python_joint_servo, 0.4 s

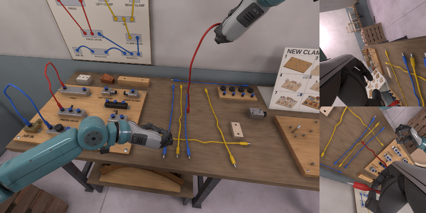R joints 97 61 -59 112 81 -82 -101, 544 -289 438, 94 -13 -31, -18 58 -79, 0, tips 17 40 106, 19 56 106, 6 45 63. L joints 53 27 -70 107 79 -34 -99, 425 -92 161, 62 -62 -47, 70 71 0, 13, tips 18 -27 106, 18 -67 108, 6 -43 74. Torso joints 346. Base. Head -13 46. Camera 134 -18 584, 68 -15 -72, -22 -98 0
right.servo_j([1.691, 1.060, -1.022, 1.949, 1.415, -1.428, -1.767])
right.gripper.move(0.000)
right.move_thumb(0.017, 0.040, 0.106)
right.move_index(0.019, 0.056, 0.106)
right.move_middle(0.006, 0.045, 0.063)
left.servo_j([0.929, 0.470, -1.224, 1.871, 1.374, -0.587, -1.721])
left.gripper.move(0.013)
left.move_thumb(0.018, -0.027, 0.106)
left.move_index(0.018, -0.067, 0.108)
left.move_middle(0.006, -0.043, 0.074)
torso.move(0.346)
base.move(0.000, 0.000, 0.000)
head.move(-0.219, 0.800)

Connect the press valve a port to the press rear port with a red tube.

right.servo_j([1.687, 1.064, -1.019, 1.953, 1.419, -1.421, -1.763])
right.move_thumb(0.022, 0.063, 0.089)
right.move_index(0.023, 0.037, 0.093)
left.servo_j([0.927, 0.439, -1.235, 1.830, 1.397, -0.581, -1.767])
